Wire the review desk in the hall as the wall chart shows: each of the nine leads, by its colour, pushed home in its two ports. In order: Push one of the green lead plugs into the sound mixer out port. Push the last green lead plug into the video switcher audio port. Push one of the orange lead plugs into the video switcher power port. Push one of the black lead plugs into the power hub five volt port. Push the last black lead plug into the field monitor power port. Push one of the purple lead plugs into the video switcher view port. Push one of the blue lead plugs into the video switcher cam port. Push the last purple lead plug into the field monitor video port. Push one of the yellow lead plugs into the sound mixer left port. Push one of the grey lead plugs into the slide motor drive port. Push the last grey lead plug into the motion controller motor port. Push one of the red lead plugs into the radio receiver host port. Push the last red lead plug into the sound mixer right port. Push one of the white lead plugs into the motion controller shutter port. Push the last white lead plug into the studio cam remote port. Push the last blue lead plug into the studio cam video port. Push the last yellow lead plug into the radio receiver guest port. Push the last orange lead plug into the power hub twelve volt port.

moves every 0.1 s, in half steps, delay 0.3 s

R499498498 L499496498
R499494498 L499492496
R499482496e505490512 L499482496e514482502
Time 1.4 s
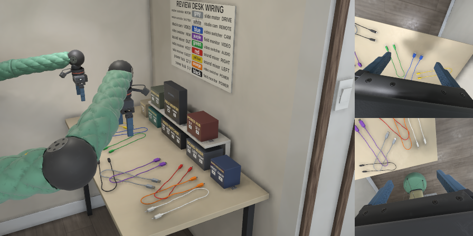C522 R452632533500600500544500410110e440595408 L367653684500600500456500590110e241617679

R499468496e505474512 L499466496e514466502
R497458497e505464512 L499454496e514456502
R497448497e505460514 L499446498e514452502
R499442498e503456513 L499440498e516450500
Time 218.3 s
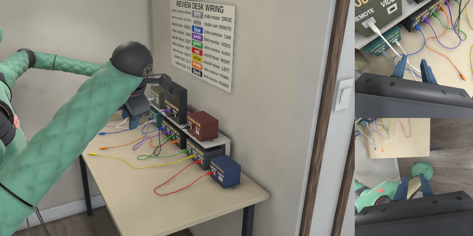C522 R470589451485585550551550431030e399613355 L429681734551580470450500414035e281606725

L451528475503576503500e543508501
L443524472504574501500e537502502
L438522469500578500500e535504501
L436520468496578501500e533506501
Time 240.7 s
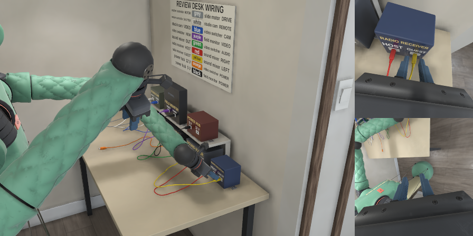C522 R470590451484585550551550431030e399612355 L540708571564570532544500410025e423625641

L394442534498552516500e436444609
L390446539498558516500e426436607
L390448541500560516500e422430597
L393452546502562517500e422428585
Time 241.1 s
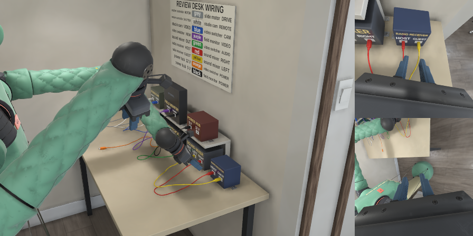C522 R470590451485585550551550431030e399612355 L521694571565575515521501402028e414613661

L395460551502564517500
L405474555503564513500
L419484557503560511500e433448550
L428492561504556509500e442458538
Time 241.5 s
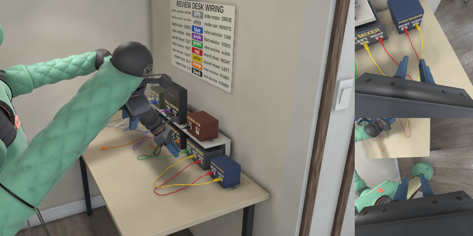C522 R470589451485585550551550431030e399612355 L497683580556582488477501403028e396597684

L434494563504556507500
L435498565505556505500e444510541
L430500568503560505500e439520544
L423498571501564502500e431540548
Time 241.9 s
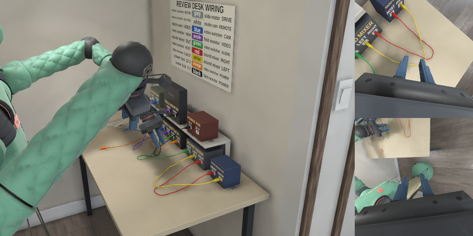C522 R470590451485585550551550431030e399612355 L479679592540586469437501422028e379585698

L416500575499566502500e425554550
L403500578498570501500e424552544
L393502577496574501500
L391508575494574500500
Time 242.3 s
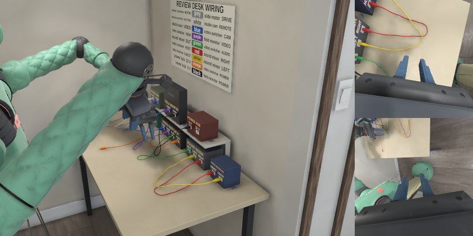C522 R470590451484585550551550431030e399612355 L464679607521588458410501457028e363589709

L389520574491574504500e442542524
L391534575490574506500e449538520
L399544577488572507500e461536514
L406552582487570509500e480538507
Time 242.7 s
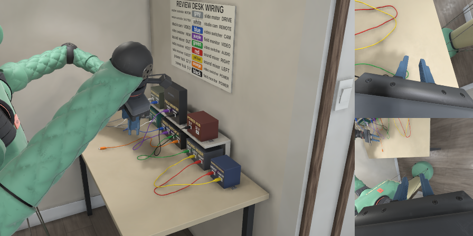C522 R470589451485585550551550431030e399612354 L442680623496587451400501510028e343599718

L420556590489570511500e498530501
L433560602488572513500e518528494
L453556606490568516500e534526490
L471548600492560516500e540522488
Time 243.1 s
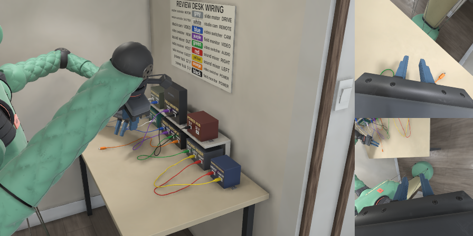C522 R470590451485585550551550431030e398612354 L421689639467582454419501559028e332606722

L481540586494550513500e543520487
L488528561497534510500e536510489
L492516539500522506500
L497504518
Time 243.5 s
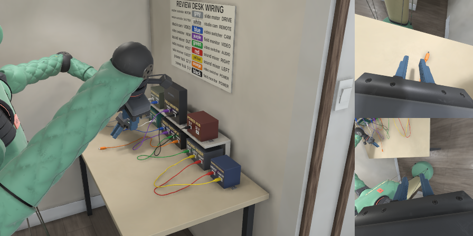C522 R470590451484585550551550431030e398612354 L410702661439574471458501591028e335611721

hold
hold
hold
hold
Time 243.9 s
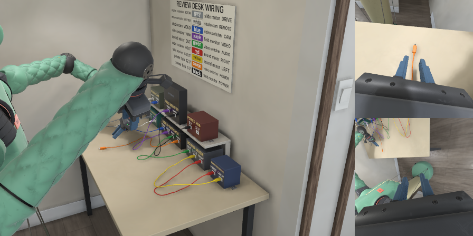C522 R470590451484585550551550431030e399612354 L409706670432571481474500597028e339612720

hold
L498500499
hold
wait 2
L484506498
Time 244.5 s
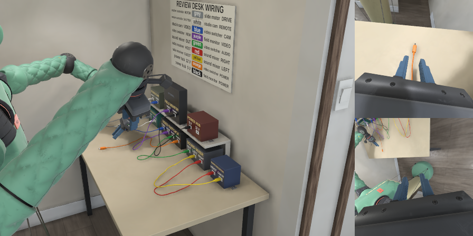C522 R470590451484585550551550431030e399612354 L409706670432571482474500597028e339612720

L469518494500498500500
L449532490500496500500
L435542487500494500500
L441542488500494500500e471518507
L455538490e487512503
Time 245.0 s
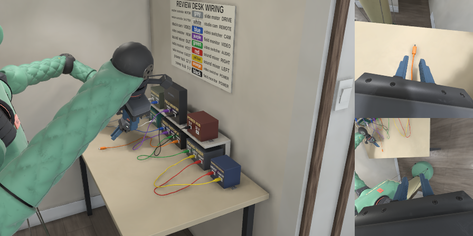C522 R470590451484585550551550431030e399612354 L406708669432570481473500596028e337613720

L475526493
L488516497500498500484
L496510501
L498510501
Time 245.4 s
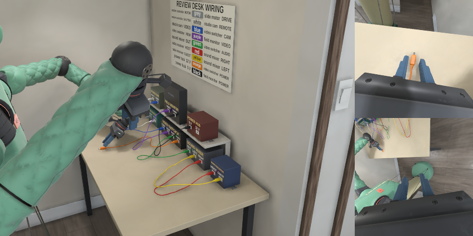C522 R470589451485585550551550431030e398612354 L394717667432571479470500595028e330617722

L498506501
hold
L498500501501500498494
L498500501500500500494
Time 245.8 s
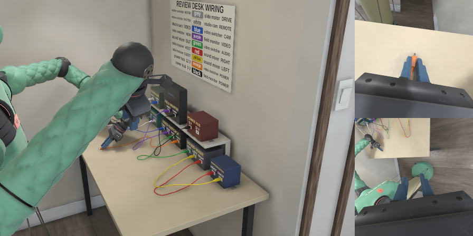C522 R470590451484585550551550431030e399612354 L393721666432570478469500595013e330618722

L498500501500502500494
hold
hold
L497486497501498498500
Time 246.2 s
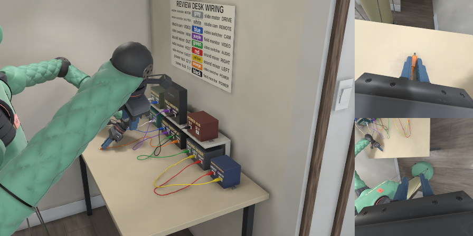C522 R470590451485585550551550431030e399612354 L393721666432570478469500595012e330619722

L496470491501494496500
L495448474502482494500
L494432453503470490500
L490418429506456485500e447468511
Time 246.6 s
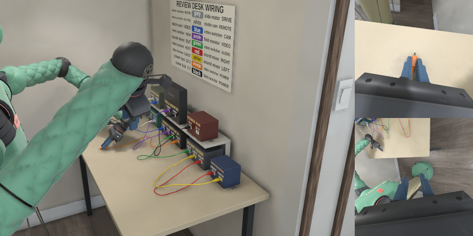C522 R470590451484585550551550431030e399612354 L393720666433571479470500595012e330618722

L490412413511444482500
L490412404513436483500
L491414400513432483500
L500416401514432487500e460470504
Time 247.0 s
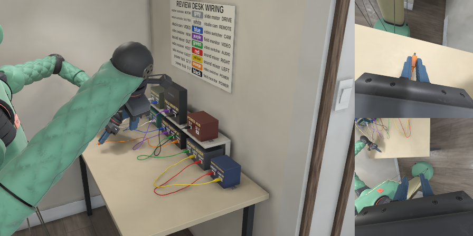C522 R470590451484585550551550431030e399612354 L392707656444577468450499587012e319613724

L514420402513432491500e494464500
L534426403510434494500
L551430402505432497500
L565434403501432498500e578466488
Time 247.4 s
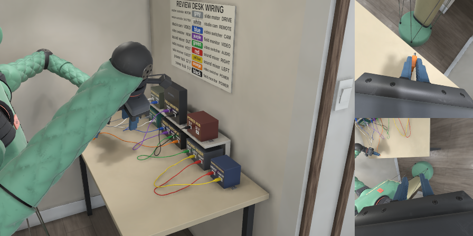C522 R469589451485585550551550431030e399613354 L392688634473586457415499552012e306606726

L574438410501432498500e591456485
L586442419501432498500e603454478
L594454436499434498500e602456473
L606470460499432498500e599464469
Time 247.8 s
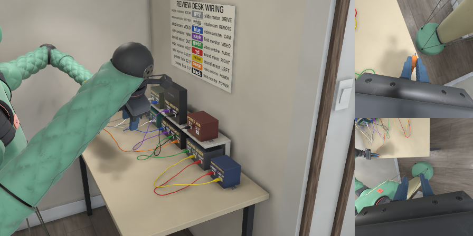C522 R470590451484585550551550431030e399612355 L402673613498589455400500504012e315599725

L621480482499432498500e599472464
L631490498500432500500e599478462
L637494505501432498500e600482458
L636498511501432496500e597492455
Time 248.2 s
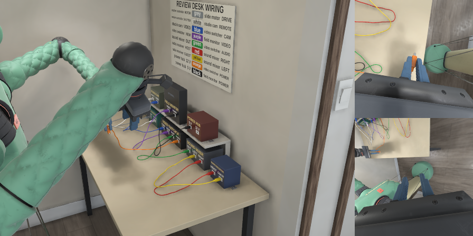C522 R470590451484585550551550431030e399612355 L423663599520589460411500455012e336589719

L636500518500432494500e593496454
L632504527497434489500e585508454
L633506535496432484500e580520457
L629510545497432479500e575532458
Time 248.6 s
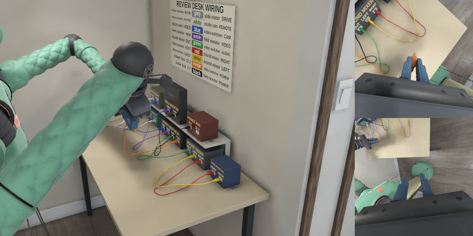C522 R470590451484585550551550431030e399612355 L453662600537589475445499417012e356585711

L629512553501432473500e576540456
L624514556503434472500e580542449
L618516554505438472500e581542443
L597526547508450479500e572546447
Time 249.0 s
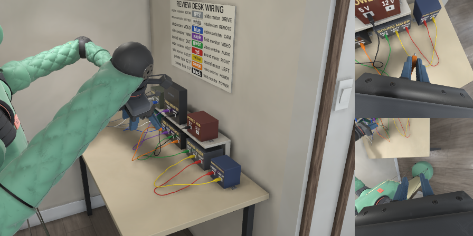C522 R470590451485585550551550431030e399612355 L482664607554584495492500400012e372588703

L577534539506462485500e563546451
L551540528505476489500e548540461
L530542520
L515532512
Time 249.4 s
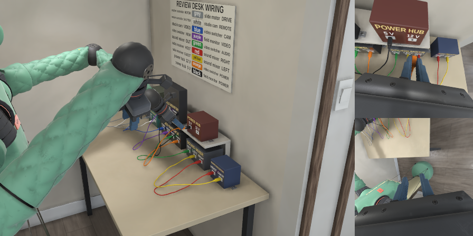C522 R470590451484585550551550431030e399612355 L507669618563574524535500406012e386596693

L508518508
L501508502500498500500
hold
hold
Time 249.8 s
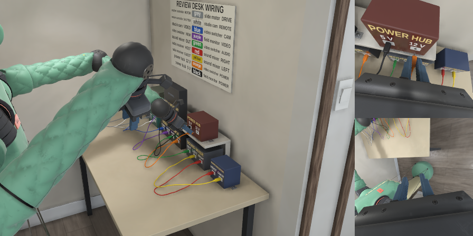C522 R470590451485585550551550431030e399612354 L516678623564570532545500411012e392602689

hold
hold
hold
L498496501
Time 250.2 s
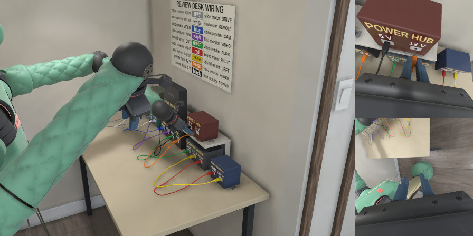C522 R470590451485585550551550431030e398612354 L516679623563570533546500411012e393603688

hold
L498496501
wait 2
L501496504
L510494509
L517494513
L521496514501502498500
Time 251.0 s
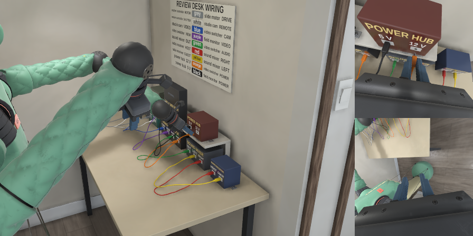C522 R470590451485585550551550431030e399612354 L516679623563570533546500411012e392603688

L519496513
L515496512
hold
hold
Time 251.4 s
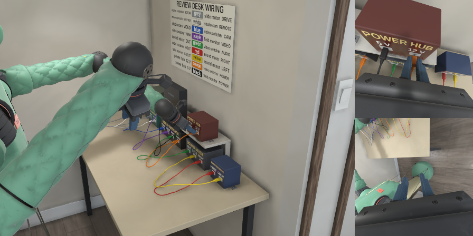C522 R470590451485585550551550431030e399612354 L520679625564570532545500410012e393604688

L506496508
L508496508
hold
L510496511
hold
